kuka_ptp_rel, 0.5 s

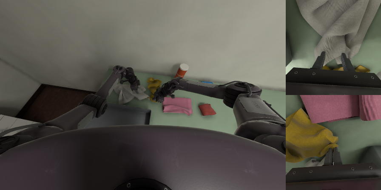R joints 58 35 -99 77 -40 -3 40, 474 -97 35, 6 39 -92, -99 10 -2, 3. L joints 40 1 -21 39 -64 -60 -12, 552 47 62, -5 -22 -97, 100 1 -5, 45. Torso joints 870. Base. Head 0 62. Camera 121 -1 782, 47 0 -89, 0 -100 0

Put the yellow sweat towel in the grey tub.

R: PTP_REL {A1 0.00, A2 -0.08, A3 0.00, A4 -0.14, A5 -0.02, A6 0.06, A7 -0.02}
R: GRIP(0.4)
L: PTP_REL {A1 -6.34, A2 -1.36, A3 5.25, A4 7.78, A5 -2.80, A6 -3.09, A7 14.22}
